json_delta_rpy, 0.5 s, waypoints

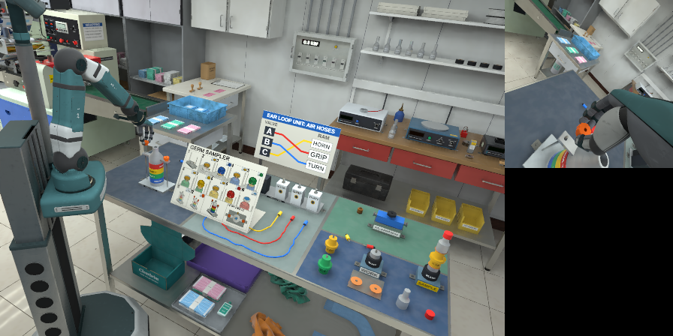R 323 372 1083, 1 1 -100, 60 80 1, 19, tips 15 27 124, 25 59 126, 7 62 126. Base. Camera 335 -1233 1786, 29 83 -47, 95 -29 9

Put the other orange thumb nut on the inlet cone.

{"arm": {"position": {"x": -3.2, "y": 4.0, "z": -24.5}, "rotation": {"roll": -0.5, "pitch": 0.0, "yaw": 0.8}, "grip": 0.03, "thumb": {"thumb_x": 1.9, "thumb_y": 12.2, "thumb_z": -3.1}, "index": {"index_x": -2.0, "index_y": -6.8, "index_z": -2.2}, "middle": {"middle_x": -0.1, "middle_y": -6.1, "middle_z": -2.3}}}
